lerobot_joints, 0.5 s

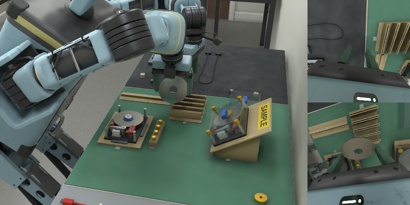R joints 155 10 -110 109 -62 56 -2, 402 52 116, 0 21 -98, 100 0 0, 93. L joints 126 61 -89 124 -86 93 49, 429 266 72, 0 0 -100, -26 -97 0, 41. Torso joints 319. Base. Camera 619 -1102 765, -20 83 -51, 97 23 0
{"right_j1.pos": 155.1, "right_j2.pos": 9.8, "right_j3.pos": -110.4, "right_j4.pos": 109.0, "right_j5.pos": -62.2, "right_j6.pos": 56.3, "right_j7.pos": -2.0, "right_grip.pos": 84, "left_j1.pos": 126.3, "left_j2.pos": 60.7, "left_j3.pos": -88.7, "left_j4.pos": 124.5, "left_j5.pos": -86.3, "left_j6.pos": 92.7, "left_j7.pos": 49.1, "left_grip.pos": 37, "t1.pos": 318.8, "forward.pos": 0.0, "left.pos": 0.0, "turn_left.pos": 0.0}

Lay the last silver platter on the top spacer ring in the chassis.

{"right_j1.pos": 151.9, "right_j2.pos": -2.8, "right_j3.pos": -104.4, "right_j4.pos": 118.6, "right_j5.pos": -61.9, "right_j6.pos": 83.0, "right_j7.pos": 20.2, "right_grip.pos": 75, "left_j1.pos": 126.3, "left_j2.pos": 60.7, "left_j3.pos": -88.7, "left_j4.pos": 124.5, "left_j5.pos": -86.4, "left_j6.pos": 92.7, "left_j7.pos": 49.1, "left_grip.pos": 37, "t1.pos": 319.1, "forward.pos": 0.0, "left.pos": 0.0, "turn_left.pos": 0.0}
